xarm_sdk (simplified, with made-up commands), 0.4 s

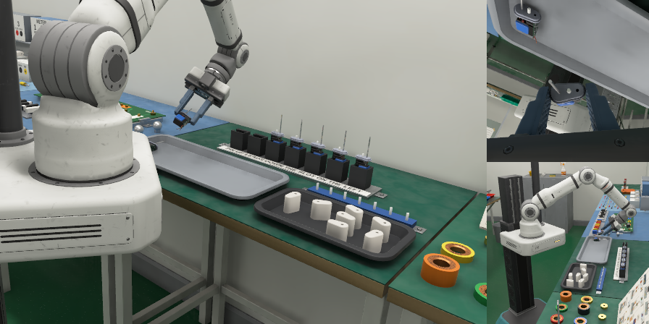R 286 430 910, -61 -43 -66, 78 -49 -40, 38. Base. Camera 97 -739 1212, 27 90 -33, 96 -26 7
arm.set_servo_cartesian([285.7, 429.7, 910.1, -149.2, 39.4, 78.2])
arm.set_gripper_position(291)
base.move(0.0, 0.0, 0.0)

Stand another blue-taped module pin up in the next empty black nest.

arm.set_servo_cartesian([345.7, 425.9, 924.9, -135.9, 9.7, 115.5])
arm.set_gripper_position(245)
